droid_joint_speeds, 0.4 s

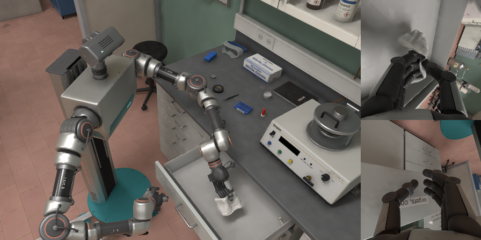R joints 20 68 -51 109 -71 51 11, 391 -219 777, -1 73 -68, -100 -2 0, 10, tips 0 -15 145, 23 13 146, 0 13 146, -23 13 146. L joints 85 -3 -102 55 -111 36 33, 711 -178 857, 55 -45 -70, 55 -44 71, 0, tips 0 11 146, 23 1 146, 0 -6 149, -23 0 146. Torso joints 636. Base. Camera 728 -940 2056, -22 68 -70, 95 31 1

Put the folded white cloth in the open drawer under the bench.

[0.00, 0.00, 0.00, 0.00, 0.00, 0.00, 0.00, 0.92, 0.000, 0.000, 0.000, 0.000, 0.000, 0.000, 0.000, 0.000, 0.000, 0.000, 0.000, 0.000, -0.10, 0.14, -0.12, 0.32, -0.36, -0.02, 0.41, 1.00, 0.000, 0.000, 0.000, 0.000, 0.000, 0.000, 0.000, 0.000, 0.000, 0.000, 0.000, 0.000, 0.000, 0.000, 0.000, 0.000]
